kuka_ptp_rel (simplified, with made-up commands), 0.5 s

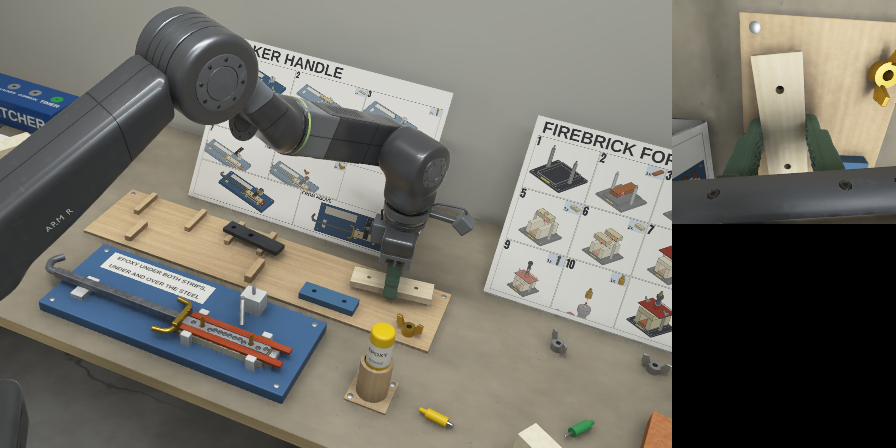R joints 63 72 41 0 67 54, 326 -658 25, 0 0 -100, -89 45 0, 37. Torso joints 471. Base. Camera -494 -298 772, 77 -24 -59, -23 -97 10

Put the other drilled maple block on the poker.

PTP_REL {A1 -0.66, A2 -11.85, A3 13.29, A4 -0.02, A5 -1.52, A6 2.08}
GRIP(0.3)
